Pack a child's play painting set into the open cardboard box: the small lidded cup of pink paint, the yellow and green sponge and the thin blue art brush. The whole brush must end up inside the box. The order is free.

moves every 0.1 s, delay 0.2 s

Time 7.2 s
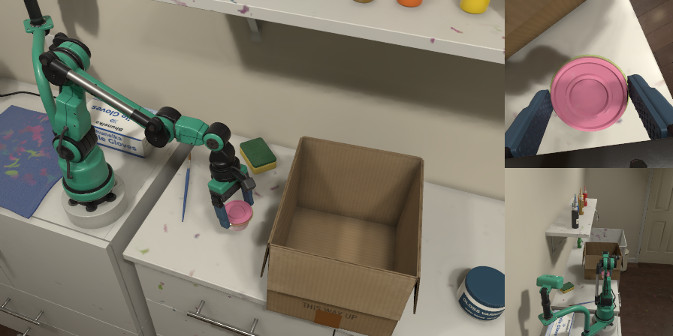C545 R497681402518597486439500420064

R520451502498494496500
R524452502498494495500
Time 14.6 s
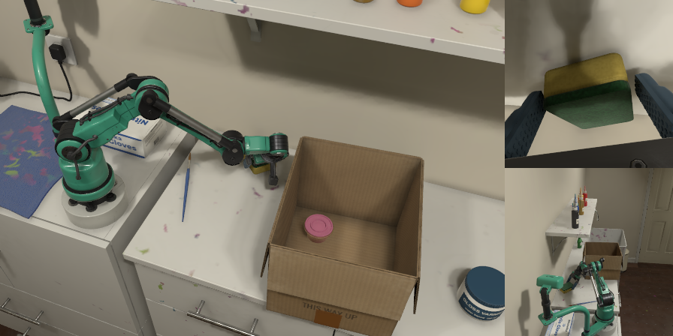C545 R508712466484582555404500471076

hold
hold
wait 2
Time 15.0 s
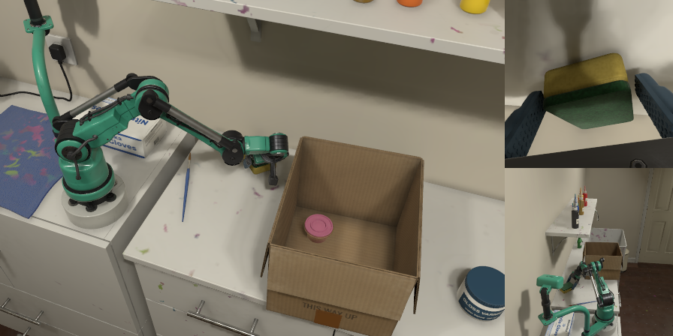C545 R508712466484582555404500471070

hold
hold
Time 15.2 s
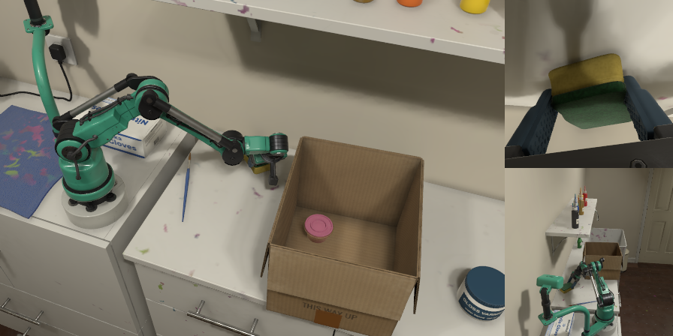C545 R508712466484582555404500471052

hold
R502484498499502500500
R504467496499503499500
R507456492498506497500
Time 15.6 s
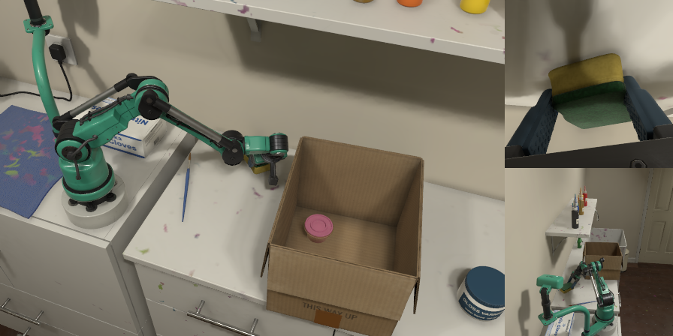C545 R508712466484582555404500471052

R510451488497509495500
R513448484497511493500
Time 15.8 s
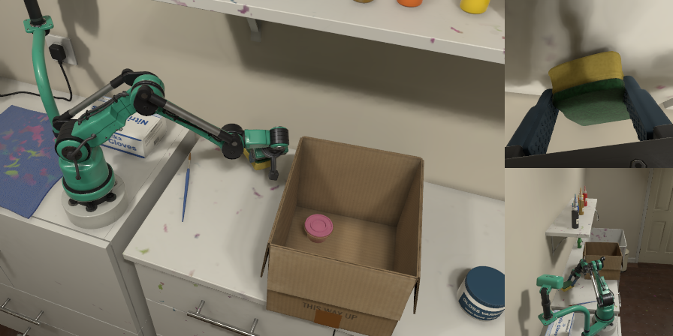C545 R509703465486583555403501474052

R516448481496511492500
R518451478496511492500
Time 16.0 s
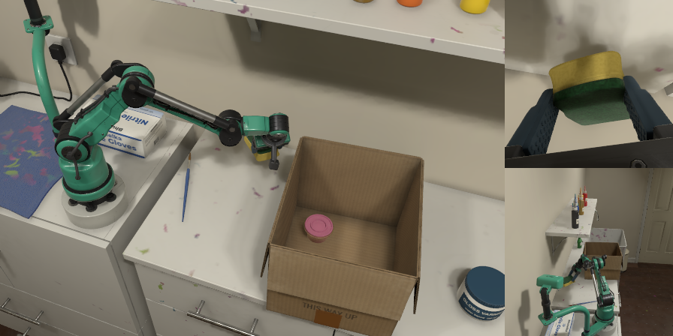C545 R512692462494585553402504481052

R519452475496511492500
R519454472497511491500
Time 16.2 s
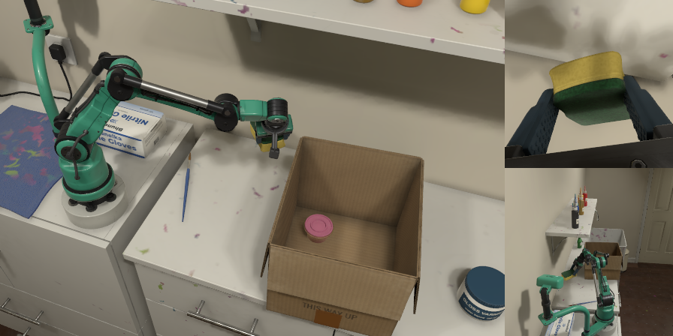C545 R515681458503586551401510489052

R518455468496512491500
R516458463496512491500
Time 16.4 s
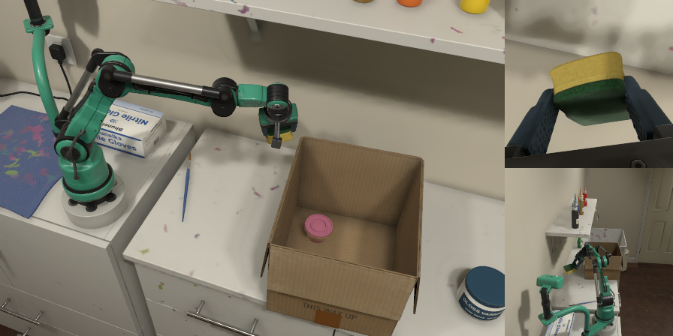C545 R519671452512587548401515496052

R514461459495512490500
R513465455495513490500
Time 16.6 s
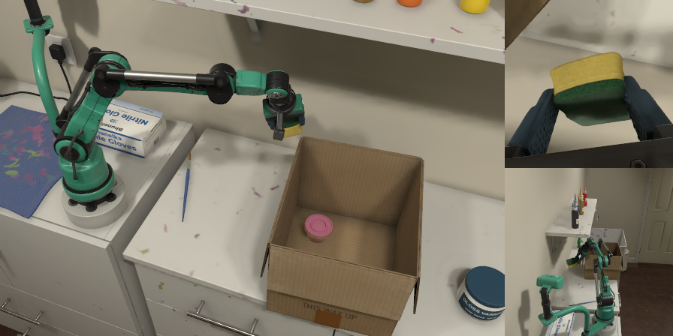C545 R522662445521587544402521504052

R512470453494513491500
R511480457494511493500
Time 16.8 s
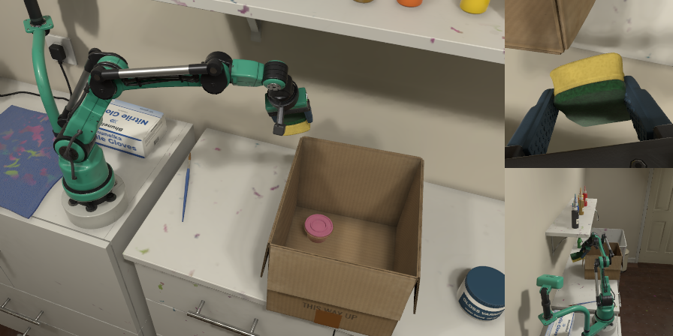C545 R525654436531587538405529512052

R510489466494508494500
R507496479
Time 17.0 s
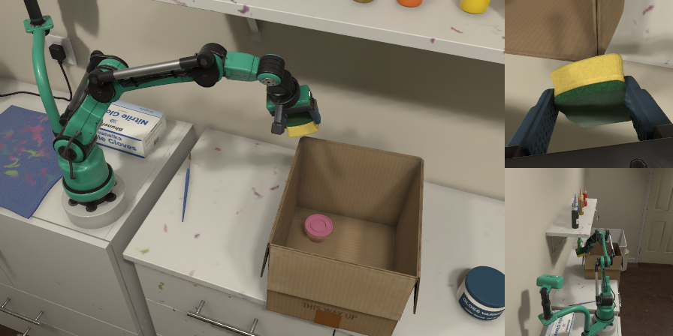C545 R527648426539586531408535519052

R503499492499502499500
hold
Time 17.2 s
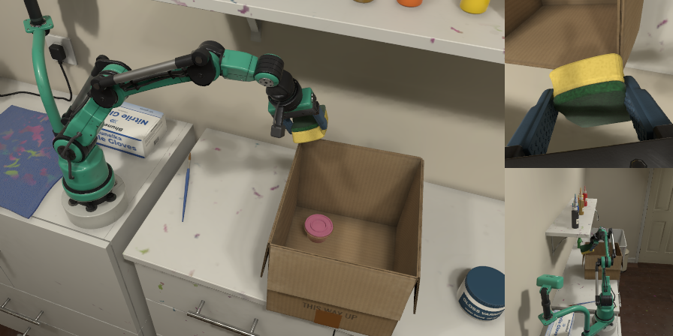C545 R529646420544586526411539522052

R500500501
R501501499499500499500
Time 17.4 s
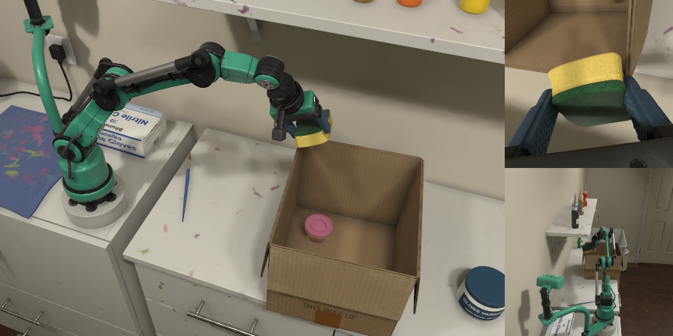C545 R530646419544586525411539523052

R506502487497503498500
R511505474495506497500
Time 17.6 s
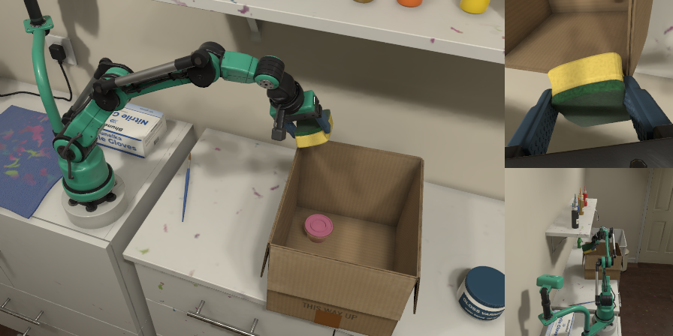C545 R530646419545586525411539523052

R517513464493508497500
R520522461492508497500
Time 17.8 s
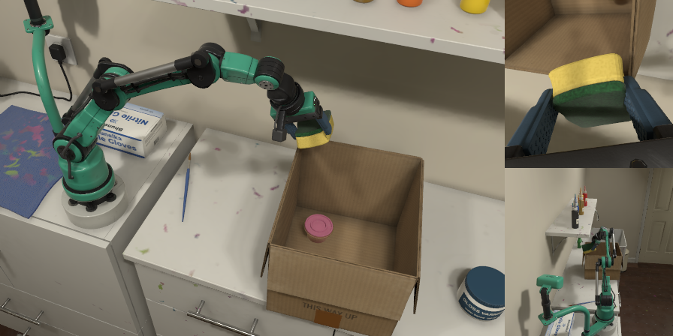C545 R531647415547586521412542524052

R520529462491507498500
R519534465491506499500
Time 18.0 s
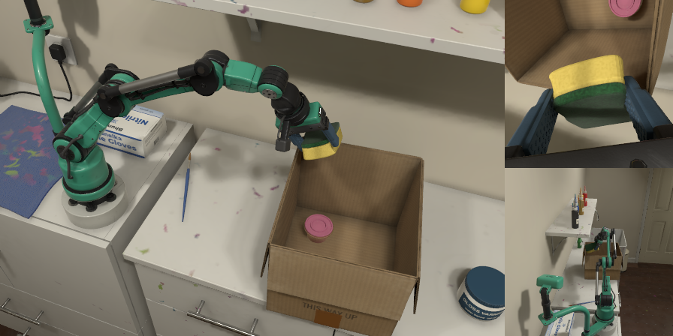C545 R535650407550586514415545527052

R516538469492506501500
R513542472493505502500
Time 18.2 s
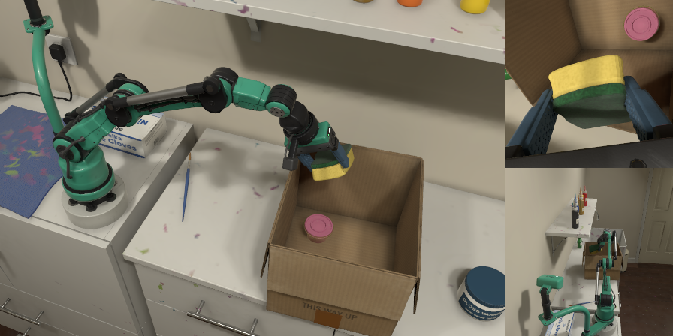C545 R539657399551586506417548528052

R508545477493504504500
R503548481494503507500
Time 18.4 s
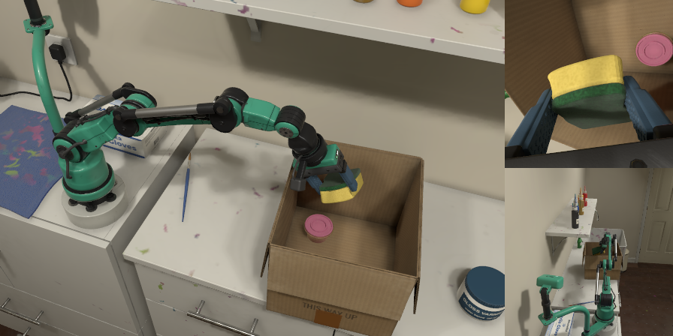C545 R542665393550586499417548529052

R496549485496502510500
R491547489497502512500
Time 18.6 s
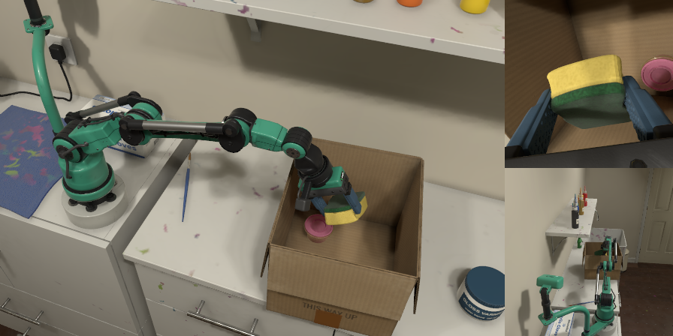C545 R544676388547588494416547529052

R488542493498502513500
R487534496499501512500
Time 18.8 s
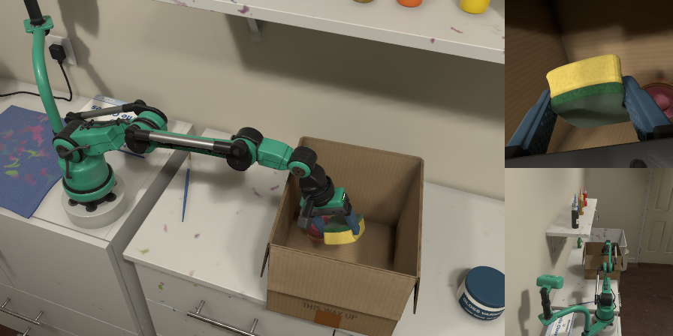C545 R543686385540591491413541529052

R489526498500500509500
R492518499501500506524
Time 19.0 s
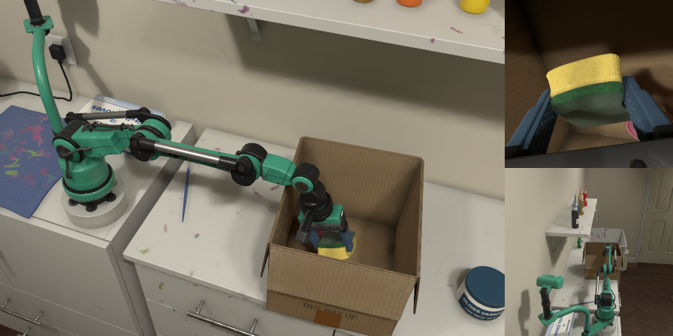C545 R540694384532594489410533529052

R496509500
hold
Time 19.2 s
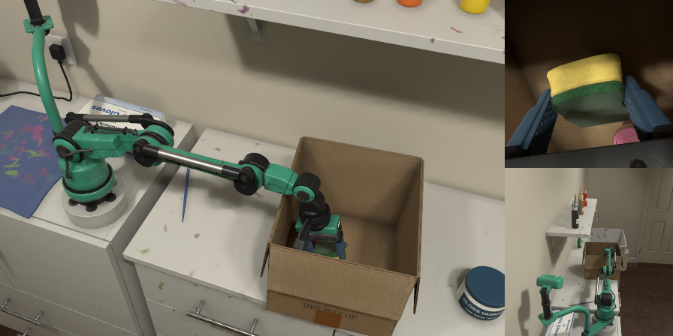C545 R538699384526596489409528529052

R500500500
hold
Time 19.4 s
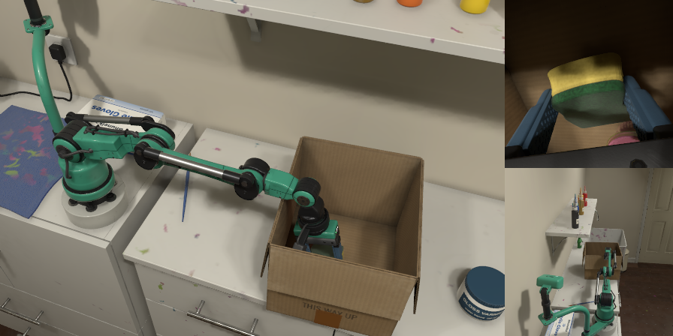C545 R537701384525596490408527530052

hold
hold
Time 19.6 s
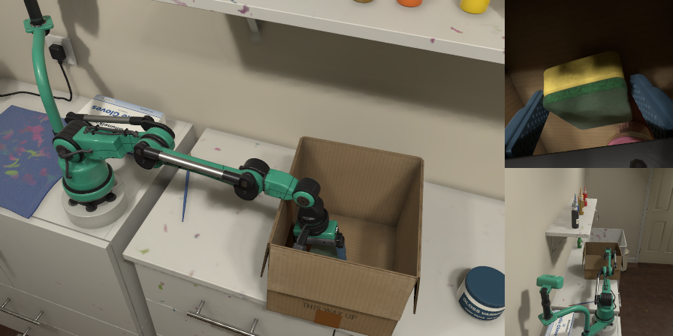C545 R537701384525596490408527530076

hold
R506485502497500496500
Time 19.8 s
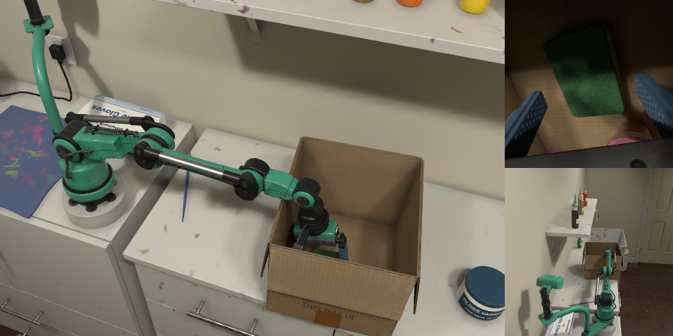C545 R537701384525596490408527530076

R513469505494500493500
R515456509491499490500
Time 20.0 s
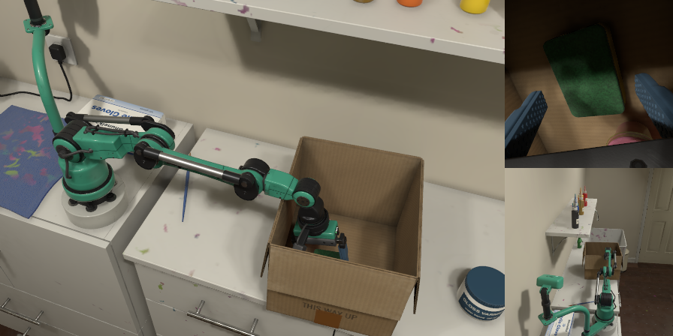C545 R538700384525596490408527530076

R515449512490499489500
R509446515490498490500
